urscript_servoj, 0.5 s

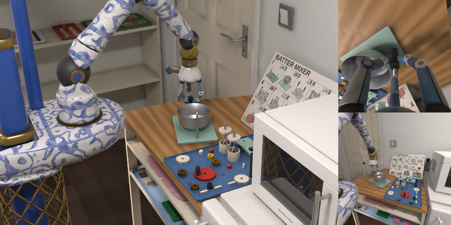R joints 0 38 9 104 -9 39 3, 518 59 888, 0 0 -100, 98 20 0, 15, tips 0 -15 146, 14 8 146, -14 8 146. Torso joints 564. Base. Camera -266 -1564 1753, 35 82 -45, 91 -41 -4
servoj([0.0009, 0.6553, 0.1639, 1.8236, -0.1555, 0.6737, 0.0546])
rq_move(228)
set_thumb([0.000, -0.015, 0.146])
set_index([0.014, 0.008, 0.146])
set_middle([-0.014, 0.008, 0.146])
set_torso([0.564])
set_base([0.000, 0.000, 0.0000])

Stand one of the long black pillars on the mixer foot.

servoj([0.0004, 0.6553, 0.1641, 1.8250, -0.1550, 0.6725, 0.0551])
rq_move(210)
set_thumb([0.000, -0.021, 0.146])
set_index([0.018, 0.010, 0.146])
set_middle([-0.018, 0.010, 0.146])
